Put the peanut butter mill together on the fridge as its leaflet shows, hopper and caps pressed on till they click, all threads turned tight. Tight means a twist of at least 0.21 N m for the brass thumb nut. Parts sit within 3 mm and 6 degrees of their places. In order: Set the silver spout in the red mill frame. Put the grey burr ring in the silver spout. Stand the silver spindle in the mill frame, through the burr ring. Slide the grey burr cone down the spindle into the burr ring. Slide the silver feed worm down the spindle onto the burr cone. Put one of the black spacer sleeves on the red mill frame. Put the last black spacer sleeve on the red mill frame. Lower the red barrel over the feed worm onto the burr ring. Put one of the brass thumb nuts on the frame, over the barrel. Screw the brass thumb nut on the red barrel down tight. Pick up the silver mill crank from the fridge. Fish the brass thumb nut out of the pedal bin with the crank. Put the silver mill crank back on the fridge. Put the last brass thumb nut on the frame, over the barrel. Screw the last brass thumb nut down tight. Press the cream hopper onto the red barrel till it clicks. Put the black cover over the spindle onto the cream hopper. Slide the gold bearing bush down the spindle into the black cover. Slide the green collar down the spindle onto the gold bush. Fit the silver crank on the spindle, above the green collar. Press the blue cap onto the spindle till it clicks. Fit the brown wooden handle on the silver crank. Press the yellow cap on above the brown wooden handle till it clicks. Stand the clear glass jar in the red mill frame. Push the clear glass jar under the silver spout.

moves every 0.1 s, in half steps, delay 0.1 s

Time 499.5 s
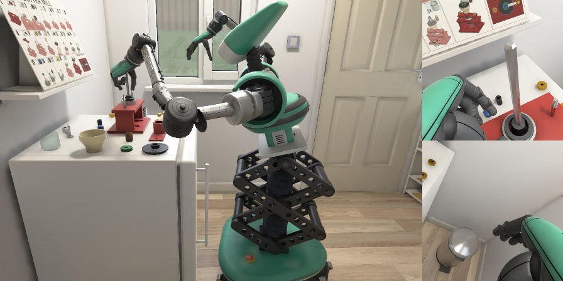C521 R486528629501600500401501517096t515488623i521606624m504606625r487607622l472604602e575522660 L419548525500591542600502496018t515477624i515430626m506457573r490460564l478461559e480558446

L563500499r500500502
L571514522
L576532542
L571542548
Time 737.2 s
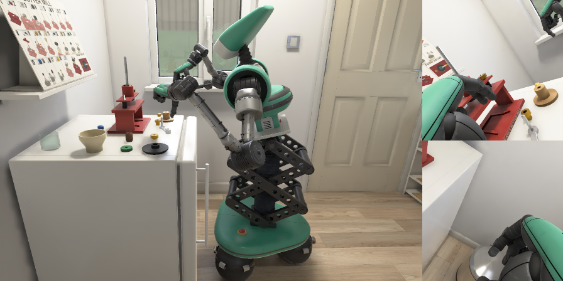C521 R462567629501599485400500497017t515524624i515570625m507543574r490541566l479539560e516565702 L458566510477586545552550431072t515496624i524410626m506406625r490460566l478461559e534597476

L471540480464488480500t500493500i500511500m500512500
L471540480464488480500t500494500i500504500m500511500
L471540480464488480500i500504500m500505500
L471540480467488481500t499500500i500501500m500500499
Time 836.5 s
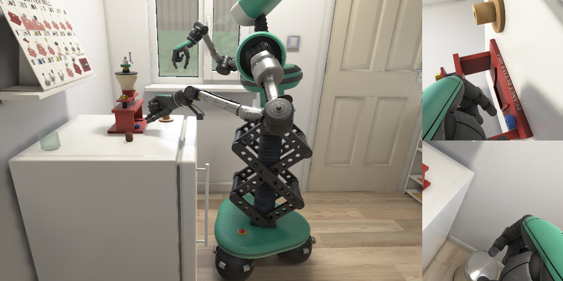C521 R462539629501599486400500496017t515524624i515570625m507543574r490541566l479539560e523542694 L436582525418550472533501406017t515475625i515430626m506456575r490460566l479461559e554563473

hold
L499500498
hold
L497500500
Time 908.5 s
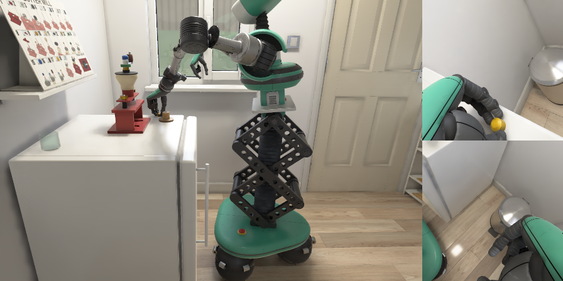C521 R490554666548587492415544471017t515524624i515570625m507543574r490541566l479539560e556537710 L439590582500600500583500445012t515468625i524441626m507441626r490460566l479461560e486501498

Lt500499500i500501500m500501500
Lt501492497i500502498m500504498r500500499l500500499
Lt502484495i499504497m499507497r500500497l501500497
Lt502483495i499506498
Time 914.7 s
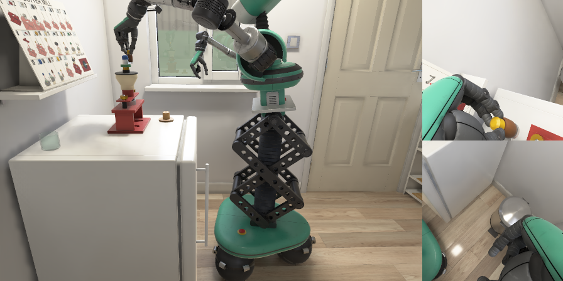C521 R490554666548587492415544471017t515524624i515570625m507543574r490541566l479539560e556536710 L414517559497600496579500439008t515465623i523441625m506442625r490457556l478458551e499481492

hold
hold
hold
L500504500
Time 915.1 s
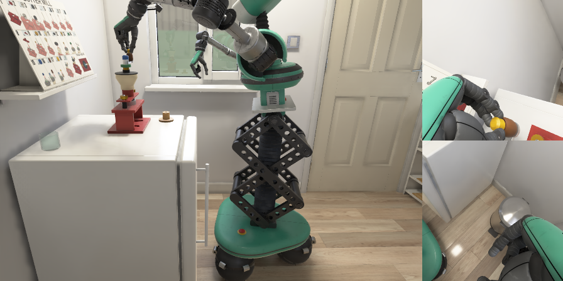C521 R490554666548587492415544471017t515524624i515570625m507543574r490541566l479539560e557536710 L415516559497600496579500439009t515465624i523441625m506443625r490457556l478458551e499481492

L500506500
L500506500i499508497m500508496
hold
hold
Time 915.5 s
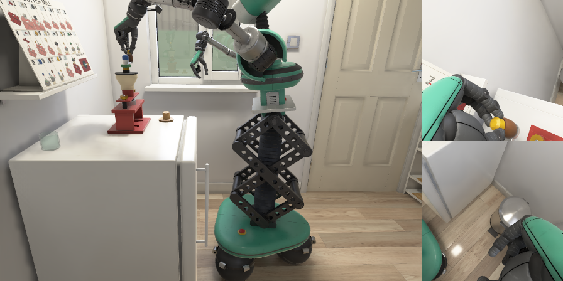C521 R490554666548587492415544471017t515524624i515570625m507543574r490541566l479539560e557536710 L414517559497600496579500439008t515465624i524441625m506443625r490457556l478458551e499481492

hold
Lt501492498i499504499m500504498
L500500500500502500500t499500500i499500500m499500500
Lt500501500i500499500m500499500
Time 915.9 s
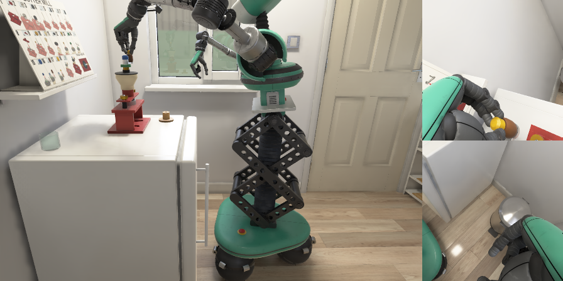C521 R490554666548587492415544471017t515524624i515570625m507543574r490541566l479539560e557536710 L415517559497600496579500439010t515466624i524441625m506442625r490457556l478458551e499481492

L500498500500500500500t500501500i500498500m500498500
Lt500502500i500498500m500498500
Lt500502500i500497500m500497500
Lt500508500i500492500m500490500r500502503l500501503
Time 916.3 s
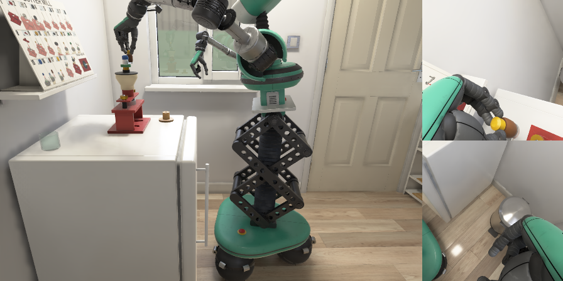C521 R490554666548587492415544471017t515524624i515570625m507543574r490541566l479539560e557536710 L414517559497600496579500439015t515469624i524438625m506440625r490457556l478458551e499481492

L502496499t500506500i500493500m500492500r500503504
L502480499i500495500r500502507l501502506
L502464496
L502462480502498499500r500500504l500500503
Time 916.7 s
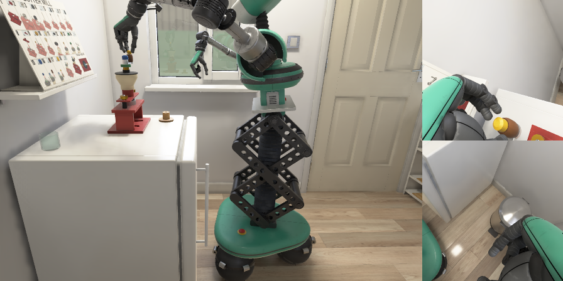C521 R490554666548587492415544471017t515524624i515570625m507543574r490541566l479539560e557536710 L415514559496600496579500439028t515474624i524431625m506432625r490460563l479460556e499480493

L505474458503494498500r500500502l500500502
L506486427506490498500r500500502l500500502e522518460
L509496401508488497500r500500502e529528446
L510512387508486494500e534538440
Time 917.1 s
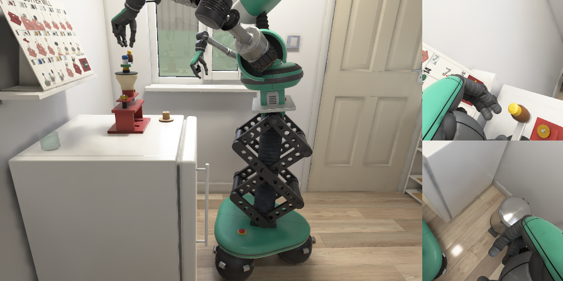C521 R490554666548587491415544471017t515524624i515570625m507543574r490541566l479539560e556537710 L416510543499600500583501444028t515475624i524431625m506432625r490460566l479460559e503483486

L510528387509486493500
L509552396508486494500
L507568405508486494500
L504584418508486494500
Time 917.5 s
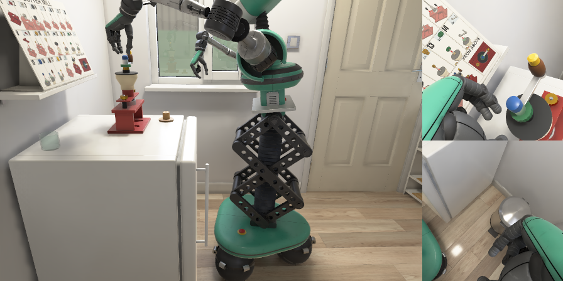C521 R490554666548587491415544471017t515524624i515570625m507543574r490541566l479539560e556537710 L418519525502600505588501452028t515475624i524431625m506432625r490460566l479460559e510492474

L500594429509486495500
L494602441509486495500
L490598449509486495500
L486580453
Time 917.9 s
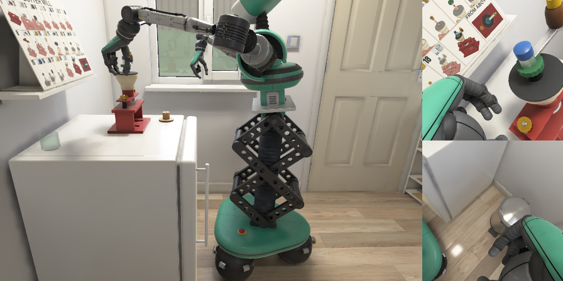C521 R490554666548587492415544471017t515524624i515570625m507543574r490541566l479539560e556537710 L417538513505599512592500461028t515475624i524431625m506432625r490460566l479460559e515501468

L485556458502496499500l500501501
L489526473
hold
hold
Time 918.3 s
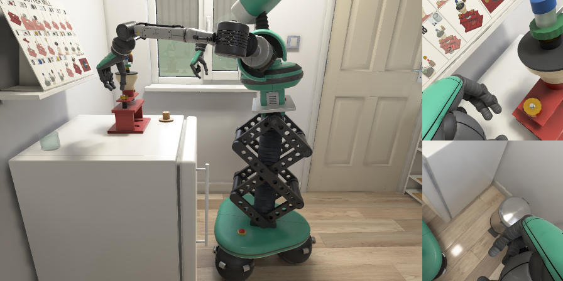C521 R490554666548587492415544471017t515524624i515570625m507543574r490541566l479539560e556537710 L415546507505599513593500462028t515475624i524431625m506432625r490460566l478461560e515504468

hold
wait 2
R500506500 L500498500e499512498
R500514500e496516501 Le499518498
R500524500e494526502 Le499526498
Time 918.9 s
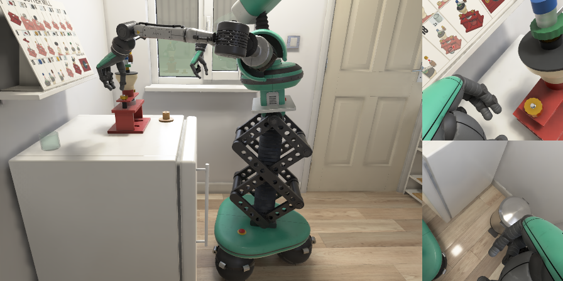C521 R490555666548587492415544471017t515524624i515570625m507543574r490541566l479539560e556538710 L415546507505599513593500462028t515475624i524431625m506432625r490460566l478461560e515505468

R500532500500500497500e494532502 L500496500e499530498
R498536501e495534504 Le496536498
R500538500e497538505 L501496502e494538499
R500538500e498540507 L501500502500500500500e493542501
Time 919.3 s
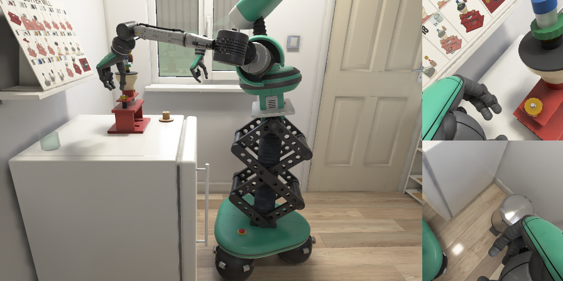C521 R490562666549587492416545471017t515524624i515570625m507543574r490541566l479539560e556545711 L415546507505599513593500463028t515475624i524431625m506432625r490460566l478461560e514512467

R500534500e499534506 Le493538501
R500528500e499528506 L500498500e493532501
R502520499e502520506 Le493524501
R503512500501500502500e504514505 L502502499
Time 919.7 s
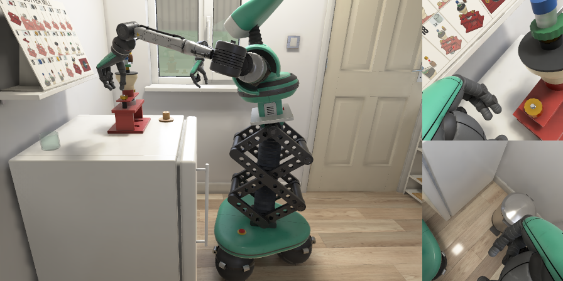C521 R490569666549587492416545471017t515524624i515570625m507543574r490541566l479539560e555551712 L415546507505599513593500463028t515475624i524431625m506432625r490460566l478461560e512519467

Re505502503 L500498500
hold
R502500499
hold
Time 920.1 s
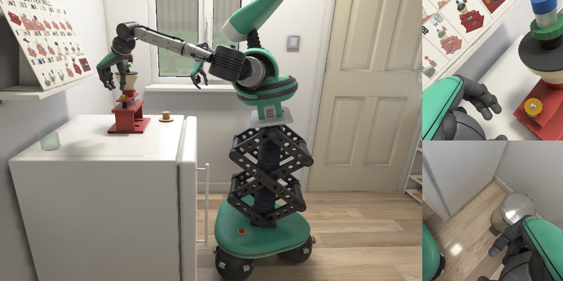C521 R490570666548587492415544471017t515524624i515570625m507543574r490541566l479539560e556551713 L415546507505599513593500463028t515475624i524431625m506432625r490460566l478461560e512520467

hold
R500500500 L493512488504488499500t500502500i500499500m500498500
L484522477509474498500t500507500i500493500m500492500
L478532466512464496500t500513500i500487500m500487500
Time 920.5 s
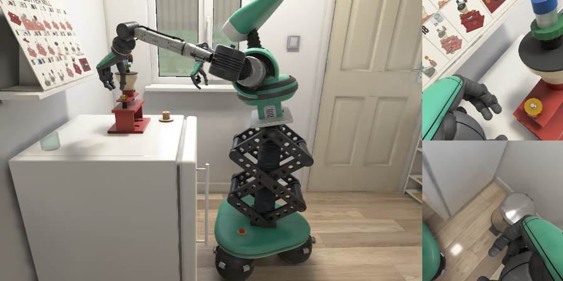C521 R490570666548587492415544471017t515524624i515570625m507543574r490541566l479539560e556551712 L414547506505599515595500467029t515475624i524431625m506431625r490460566l478461560e513521467

L475532466513462497500t500517500i500483500m500484500
L474534464514462499500t500517500i500483500m500484500
L474534467514462499500
L472534468514462499500
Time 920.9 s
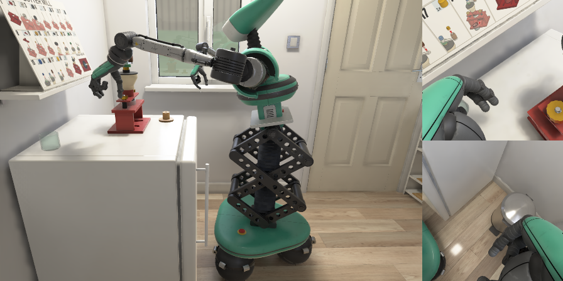C521 R490570666548587492415544471017t515524624i515570625m507543574r490541566l479539560e556551712 L409554499502597525600500493067t515494624i524412626m506412625r490460566l478461560e513523466

L472534471514460502500
L470534472514460502500
L470534475512462503500
L467532478514462504500
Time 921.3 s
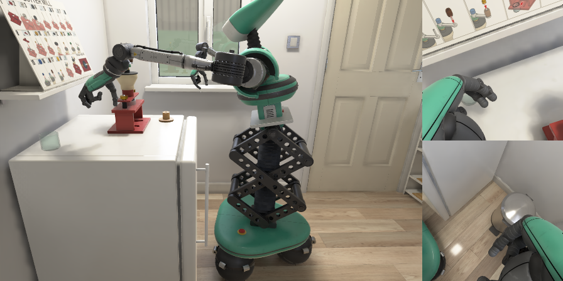C521 R490570666548587492415544471017t515524624i515570625m507543574r490541566l479539560e556551712 L402560494493594534598500520074t515497624i524408626m506409625r490460566l478461560e513524466

L465532479512460506500
L464530477512460506500
L464526477512460506500
L463524476513462507500
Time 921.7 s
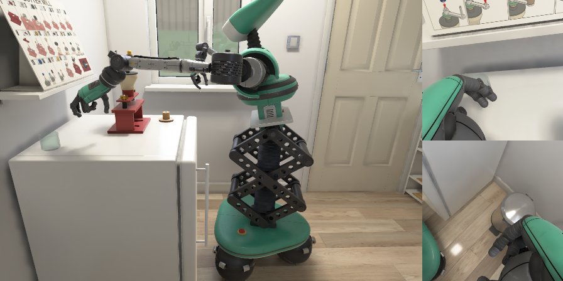C521 R490570666548587492415544471017t515524624i515570625m507543574r490541566l479539560e556551712 L395567489480590539589500545074t515497624i524408626m506409625r490460566l478461560e510523468

L463522473512462508500
L464518470510460510500
L465516469510460510500
L465514469509460511500
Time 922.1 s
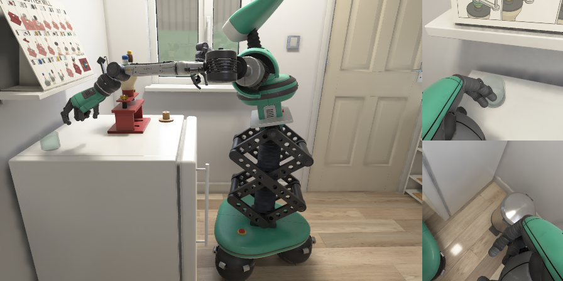C521 R490570666548587492415544471017t515524624i515570625m507543574r490541566l479539560e556551712 L387571484465585539574500568074t515497624i524408626m506409625r490460566l478461560e506522470

L465514466509460511500
L465510466507460512500
L467508465507462512500e471504518
L465508459506468511500
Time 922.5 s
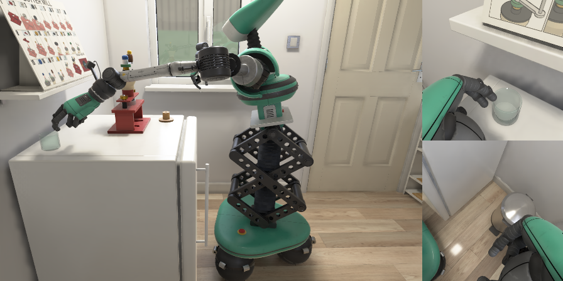C521 R490570666548587492415544471017t515524624i515570625m507543574r490541566l479539560e556551712 L379573477449580532553500585074t515497624i524408626m506409625r490460566l478461560e500521474

L465510456505476509500
L475506471502486506500
hold
L499498498500498500500
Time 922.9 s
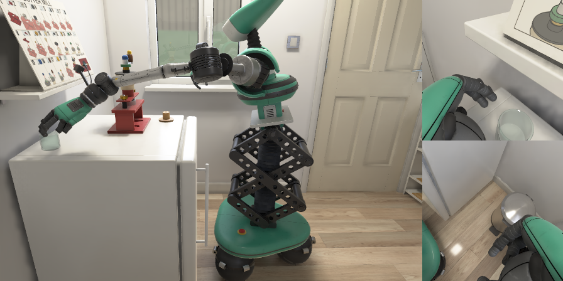C521 R490570666548587492415544471017t515524624i515570625m507543574r490541566l479539560e556551712 L373575470441576526540500591074t515497624i524408626m506409625r490460566l478461560e496522478

hold
hold
hold
hold
L492512503t500498500i500502500m500502500
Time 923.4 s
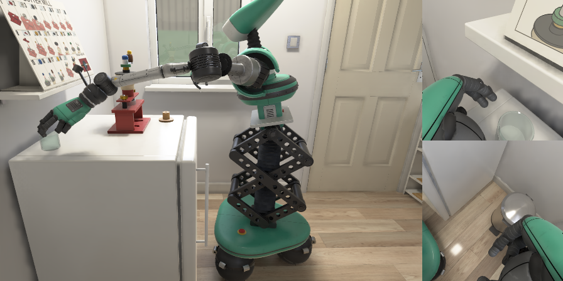C521 R490570666548587492415544471017t515524624i515570625m507543574r490541566l479539560e556551712 L373575470441576526540500592074t515497624i524408626m506409625r490460566l478461560e496522478

L483526508t500495500i500501500
L476538511t500490500i499503500m500504500r500500498l501499498e466500532
L473538514t500498500i499500500m500501500r499500500l501500500
L472534512t500502500i500501500r500500501
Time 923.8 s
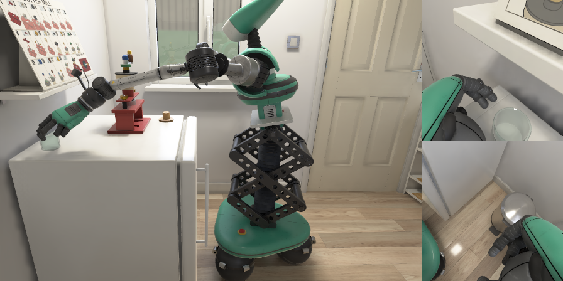C521 R490570666548587492415544471017t515524624i515570625m507543574r490541566l479539560e556551712 L370580472441576526540500591065t515491624i524410626m506412625r490460565l479461559e490523483

L476530511i500501500r500500501l500500501e466508537
L485518507e477504526
hold
hold
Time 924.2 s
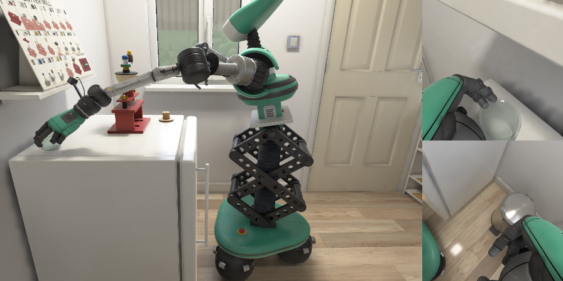C521 R490570666548587492415544471017t515524624i515570625m507543574r490541566l479539560e556551712 L365585474441576526540500592068t515495624i523411626m506412625r490460566l479461560e485525488

L500498500
hold
Lt500494500i500504500m500505500
hold
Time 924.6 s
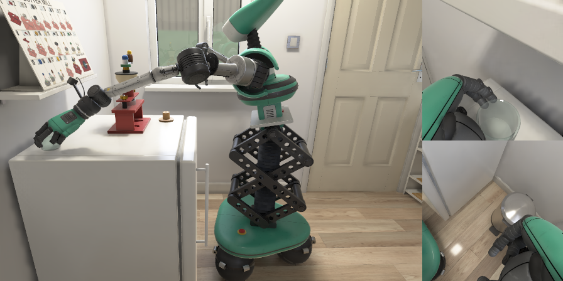C521 R490570666548587492415544471017t515524624i515570625m507543574r490541566l479539560e556551712 L365585474441576526540500592067t515494624i523412626m506412625r490460566l479461560e486525488

Lt500494500i500504500
Lt500495500i500504500m500505500
Lt500495500i500505500m500505500
Lm500505500
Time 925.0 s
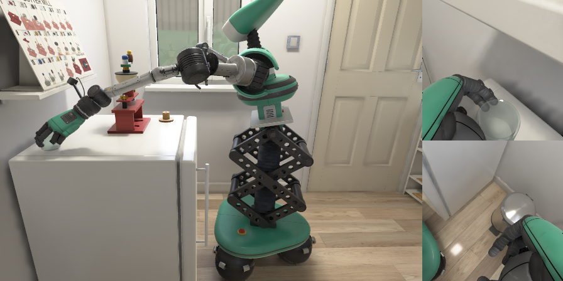C521 R490570666548587492415544471017t515524624i515570625m507543574r490541566l479539560e556551712 L365585474441576526540500592054t515488624i523418626m506419625r490460566l479461560e486525488

Lt500501500i500505500m500499500
Lt500497500i500501500m500501500
Lt500492500i500502500m500503500r500500498l500500498
Lt501486499i500504500m500506499r500500497l501500497
L500496500t501488499
L500492497t501488499i500506500m500507499r500500497l501499497
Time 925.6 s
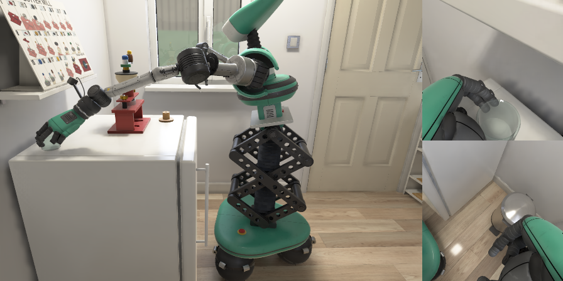C521 R490570666548587492415544471017t515524624i515570625m507543574r490541566l479539560e556551712 L365585474441576526540500592052t515486624i524419626m506419625r490460564l479461557e486524488

L500486497i499506499r500500497
L502482499l500500498
L501484502r500500497l500500498
L501490502
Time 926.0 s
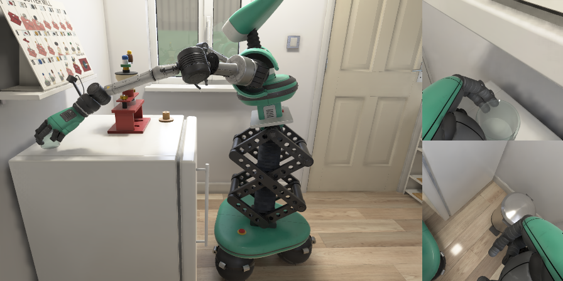C521 R490570666548587492415544471017t515524624i515570625m507543574r490541566l479539560e556551712 L365583473441576526540500592052t515486625i523419625m506420625r490460561l479460555e486523488

Lr500499497l500499498
hold
hold
Lr500499498l500499498
hold
hold
Lr499499499
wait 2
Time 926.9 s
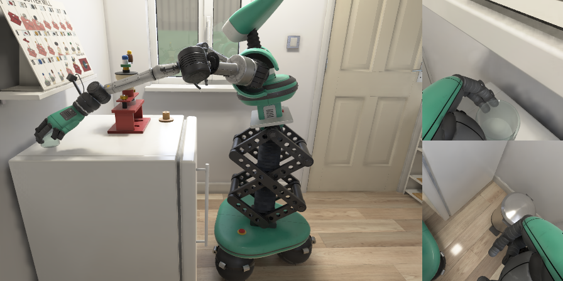C521 R490570666548587492415544471017t515524624i515570625m507543574r490541566l479539560e556551712 L365582474441576526540500592052t515486625i523419625m506420625r490458556l478458551e486523487

R488518484496494498500 L526494507
R472538468492488493500 L551488513499498498500
R457558450488482489500e435546475 L575482520500494500500
R450570440487480487500e428546468 L585482524500490500500
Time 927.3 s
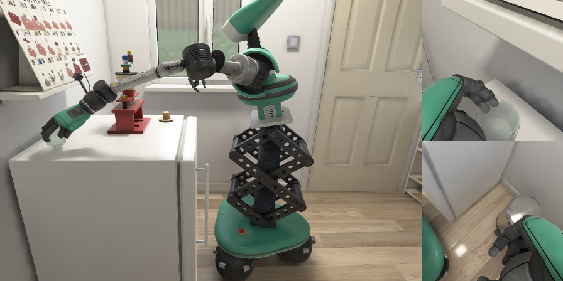C521 R484578659554584492421547461017t515524624i515570625m507543574r490541566l479539560e548557710 L376580476440577524538500593052t515486625i523419625m506420626r490458556l478458551e493519481

R445578434487478487500 L592482526500488500500
R444582432486478488500 L594486525502486499500
R442582431486476488500 L595490524502486499500
R442582431486476488500 L597496520502488499500
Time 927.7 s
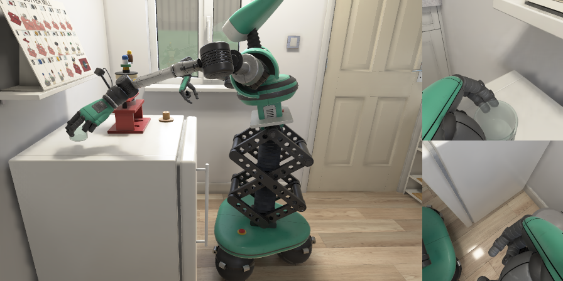C521 R475592647562578493431549447017t515524624i515570625m507543574r490541566l479539560e532568700 L392578480439577519530500596051t515486625i523420625m506420626r490458556l478458551e508520470

R444582429486476488500 L599500519500488500500t500488499r500499500
R444582429486478488500 L598504517502488499500
R442582431486478488500 L598506517502486499500
R442582431486478488500 L598508517500486497500
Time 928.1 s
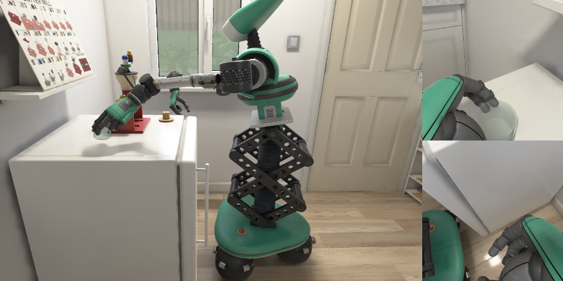C521 R462610632571570497448549430017t515524624i515570625m507543574r490541566l479539560e518575684 L414578484437577513520500598051t515486625i523420625m506419626r490457556l478458551e522534462

R442582431486478488500 L597504520499486498500e561586490
R445578431486478488500 L593500521500488500500e557574498
R454568442488480492500 L585496520500488500500
R464554455491486495500 L571494518500490500500
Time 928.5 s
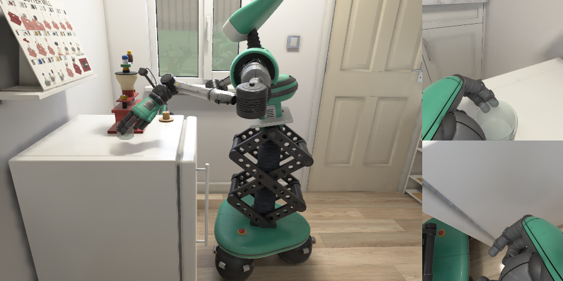C521 R452624620577564502464546419017t515524624i515570625m507543574r490541566l479539560e503573663 L432578488436577507511500599051t515486625i523420625m506419626r490457556l478458551e534549461

R480532475495492497500 L544496511
hold
hold
hold
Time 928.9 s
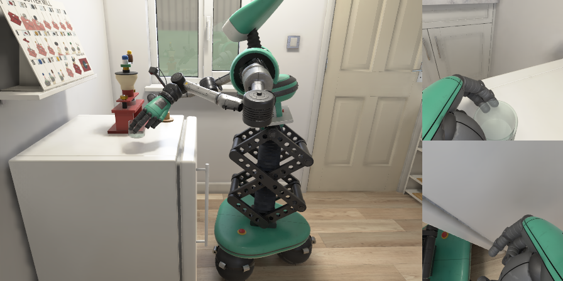C521 R451627618578563502466545418017t515524624i515570625m507543574r490541566l479539560e499570654 L435577488436577506510500600051t515486625i523420625m506419626r490457556l478458551e537552461

hold
hold
B500499500
B499494500
L501498502 B496483500
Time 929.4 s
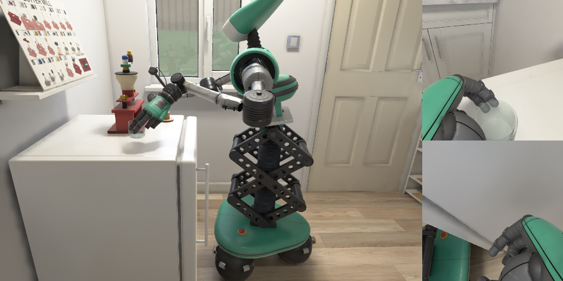C521 R451627618578563502466545418017t515524624i515570625m507543574r490541566l479539560e499570655 L435578489436577506510500600051t515486625i523420625m506419626r490457556l478458551e537552462

B493470500
B491459500
B489451500
B487445499
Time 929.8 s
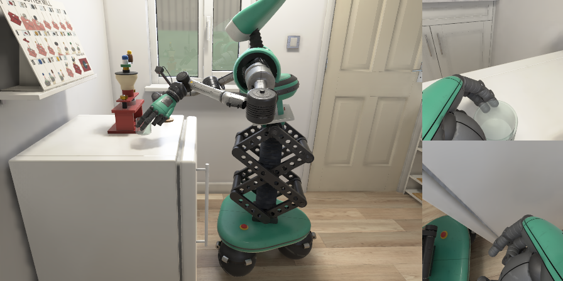C521 R457627632578563502466545418017t515524624i515570625m507543574r490541566l479539560e505570669 L442577503436577506510500599051t515486625i523420625m506419626r490457556l478458551e543552476

B487442499
B487443500
B488447500
B489454500
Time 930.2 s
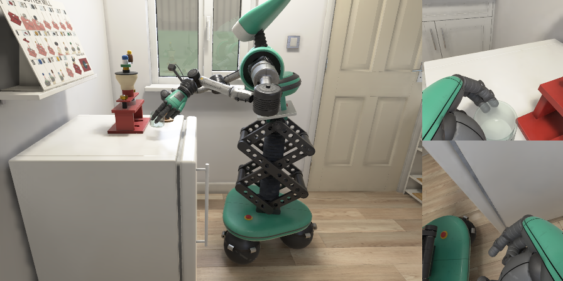C521 R466627654578563502466545418017t515524624i515570625m507543574r490541566l479539560e514570690 L451577525436577506510500599051t515486625i523420625m506419626r490457556l478458551e552552497

B492464500
B495475500
hold
hold
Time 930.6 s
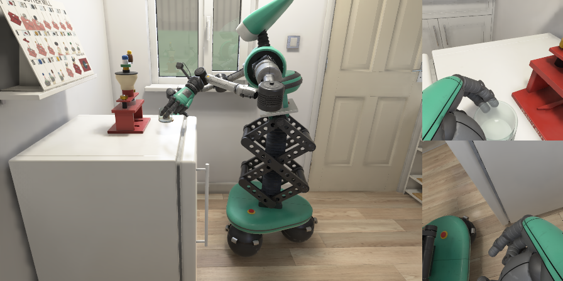C521 R470627665578563502465545418017t515524624i515570625m507543574r490541566l479539560e518570701 L455577536436577506510501599051t515486625i523420625m506419626r490457556l478458551e556552508

hold
hold
hold
hold
